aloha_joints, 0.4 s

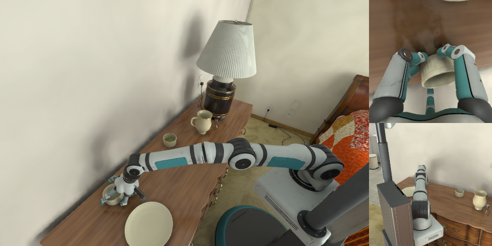R joints -62 77 29 0 51 0, 464 748 23, 18 33 -93, 44 81 38, 119, tips 0 -23 147, 32 -11 148, 53 73 147, -53 73 147, -32 -11 148. Torso joints 627. Camera -20 740 803, 66 -43 -62, -50 -86 7
[-1.075, 1.348, 0.507, -0.002, 0.894, 0.000, 0.75, 0.000, -0.023, 0.147, 0.032, -0.011, 0.148, 0.053, 0.073, 0.147, -0.053, 0.073, 0.147, -0.032, -0.011, 0.148, 0.627]

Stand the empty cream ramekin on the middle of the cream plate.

[-1.075, 1.350, 0.509, -0.002, 0.891, 0.000, 0.62, 0.000, -0.013, 0.146, 0.023, -0.007, 0.149, 0.046, 0.063, 0.149, -0.046, 0.063, 0.149, -0.023, -0.007, 0.149, 0.627]
